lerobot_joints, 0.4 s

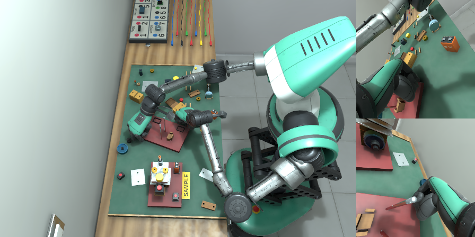R joints 84 6 -53 63 56 -72 -3, 664 60 26, 1 0 -100, 69 73 0, 0, tips 21 44 80, 17 49 125, 6 43 74, -10 40 66, -22 39 59. L joints 74 35 -57 116 65 -75 -4, 481 -8 27, 17 5 -98, -32 95 -1, 0, tips 21 -44 80, 17 -50 125, 6 -43 75, -10 -40 66, -22 -39 59. Torso joints 162. Base. Camera 497 733 1157, 1 -57 -82, -100 -2 0
{"right_j1.pos": 83.9, "right_j2.pos": 5.9, "right_j3.pos": -53.1, "right_j4.pos": 62.6, "right_j5.pos": 56.3, "right_j6.pos": -72.0, "right_j7.pos": -2.6, "right_grip.pos": 0, "right_thumb_x.pos": 20.8, "right_thumb_y.pos": 44.2, "right_thumb_z.pos": 80.1, "right_index_x.pos": 17.0, "right_index_y.pos": 48.7, "right_index_z.pos": 124.8, "right_middle_x.pos": 6.3, "right_middle_y.pos": 43.4, "right_middle_z.pos": 74.1, "right_ring_x.pos": -10.3, "right_ring_y.pos": 40.4, "right_ring_z.pos": 66.1, "right_little_x.pos": -22.2, "right_little_y.pos": 39.1, "right_little_z.pos": 59.4, "left_j1.pos": 74.2, "left_j2.pos": 34.6, "left_j3.pos": -57.4, "left_j4.pos": 116.5, "left_j5.pos": 65.4, "left_j6.pos": -75.5, "left_j7.pos": -3.7, "left_grip.pos": 0, "left_thumb_x.pos": 21.0, "left_thumb_y.pos": -44.3, "left_thumb_z.pos": 80.4, "left_index_x.pos": 16.9, "left_index_y.pos": -49.6, "left_index_z.pos": 125.1, "left_middle_x.pos": 6.0, "left_middle_y.pos": -43.4, "left_middle_z.pos": 74.5, "left_ring_x.pos": -9.9, "left_ring_y.pos": -40.0, "left_ring_z.pos": 66.1, "left_little_x.pos": -22.2, "left_little_y.pos": -39.0, "left_little_z.pos": 59.3, "t1.pos": 162.4, "forward.pos": 0.0, "left.pos": 0.0, "turn_left.pos": 0.0}

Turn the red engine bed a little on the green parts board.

{"right_j1.pos": 83.3, "right_j2.pos": 7.3, "right_j3.pos": -53.3, "right_j4.pos": 65.0, "right_j5.pos": 53.7, "right_j6.pos": -72.4, "right_j7.pos": 2.6, "right_grip.pos": 0, "right_thumb_x.pos": 21.4, "right_thumb_y.pos": 44.5, "right_thumb_z.pos": 79.9, "right_index_x.pos": 16.7, "right_index_y.pos": 48.8, "right_index_z.pos": 124.4, "right_middle_x.pos": 6.3, "right_middle_y.pos": 43.4, "right_middle_z.pos": 74.1, "right_ring_x.pos": -10.3, "right_ring_y.pos": 40.4, "right_ring_z.pos": 66.0, "right_little_x.pos": -21.6, "right_little_y.pos": 38.3, "right_little_z.pos": 60.2, "left_j1.pos": 73.5, "left_j2.pos": 36.4, "left_j3.pos": -56.2, "left_j4.pos": 116.4, "left_j5.pos": 69.5, "left_j6.pos": -74.7, "left_j7.pos": -9.7, "left_grip.pos": 0, "left_thumb_x.pos": 21.4, "left_thumb_y.pos": -44.1, "left_thumb_z.pos": 79.9, "left_index_x.pos": 16.7, "left_index_y.pos": -47.8, "left_index_z.pos": 124.4, "left_middle_x.pos": 6.0, "left_middle_y.pos": -43.4, "left_middle_z.pos": 74.5, "left_ring_x.pos": -10.0, "left_ring_y.pos": -40.0, "left_ring_z.pos": 66.0, "left_little_x.pos": -22.2, "left_little_y.pos": -39.0, "left_little_z.pos": 59.2, "t1.pos": 162.3, "forward.pos": -0.1, "left.pos": -0.1, "turn_left.pos": 0.0}
